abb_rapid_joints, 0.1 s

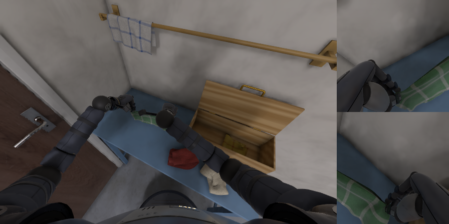R joints 28 4 -52 96 -16 -85 64, 546 14 143, 19 4 -98, 96 -21 18, 0, tips 14 35 125, 22 49 125, 4 51 125, -12 47 122, -27 49 110. L joints 24 34 -26 95 40 -55 8, 600 205 143, 13 -14 -98, -93 32 -17, 0, tips 16 -33 124, 21 -47 124, 4 -44 124, -13 -47 122, -28 -49 109. Torso joints 775. Base. Head 0 52. Camera 125 0 720, 61 0 -79, 0 -100 0
T_ROB_R: MoveAbsJ [27.6,3.8,-51.8,96.2,-16.4,-85.4,64.3], vmax, fine, tool0;
T_ROB_R: g_MoveTo 0.0;
T_ROB_R: Set_thumb [14.2,35.4,124.8];
T_ROB_R: Set_index [22.0,48.5,125.1];
T_ROB_R: Set_middle [4.4,51.2,125.3];
T_ROB_R: Set_ring [-12.5,47.1,121.7];
T_ROB_R: Set_little [-27.1,48.8,109.5];
T_ROB_L: MoveAbsJ [23.8,33.5,-26.4,95.1,39.7,-54.6,7.9], vmax, fine, tool0;
T_ROB_L: g_MoveTo 0.0;
T_ROB_L: Set_thumb [16.0,-33.1,123.7];
T_ROB_L: Set_index [21.3,-46.7,124.5];
T_ROB_L: Set_middle [3.6,-44.1,124.2];
T_ROB_L: Set_ring [-12.6,-47.0,121.8];
T_ROB_L: Set_little [-27.5,-49.2,109.1];
Set_torso [775.4];
Set_base [0.0,0.0,0.0];
Set_head [0.0,52.1];

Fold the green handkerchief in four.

T_ROB_R: Set_thumb [17.6,58.1,115.8];
T_ROB_R: Set_index [20.1,36.4,119.7];
T_ROB_R: Set_middle [4.7,44.9,122.1];
T_ROB_R: Set_ring [-12.5,47.0,121.7];
T_ROB_R: Set_little [-27.0,48.7,109.5];
T_ROB_L: Set_thumb [16.9,-50.1,118.3];
T_ROB_L: Set_index [19.6,-36.4,120.3];
T_ROB_L: Set_middle [4.4,-40.8,122.3];
T_ROB_L: Set_ring [-12.6,-46.9,121.8];
T_ROB_L: Set_little [-27.9,-49.7,109.1];
